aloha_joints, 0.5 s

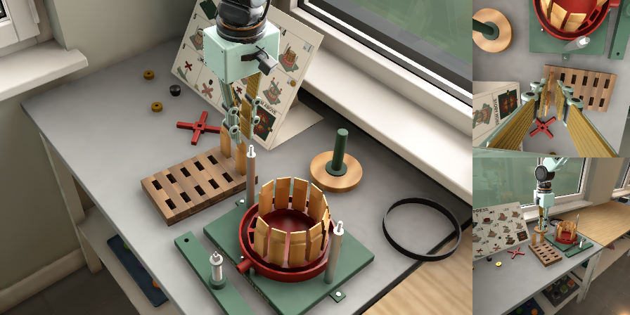R joints -16 46 91 0 44 113, 848 239 155, -1 0 -100, -99 12 1, 17. Torso joints 158. Base. Camera 319 -409 906, 44 55 -71, 78 -63 -1
[-0.284, 0.805, 1.582, 0.001, 0.760, 1.969, 0.10, 0.158, 0.000, 0.000, 0.000]

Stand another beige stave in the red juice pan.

[-0.283, 0.856, 1.600, 0.004, 0.686, 1.966, 0.10, 0.158, 0.000, 0.000, 0.000]
